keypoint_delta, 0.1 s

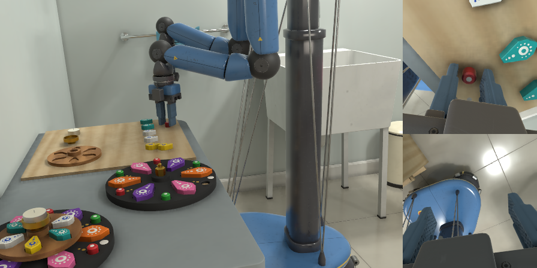R -152 328 1831, 0 100 0, 14 0 99, 94. L -134 380 1382, 0 100 0, -85 0 53, 30. Base. Camera 1207, -2 30 95, 100 6 0

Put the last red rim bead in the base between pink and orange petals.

R500500500 L500500500518501489482501511 B500500500
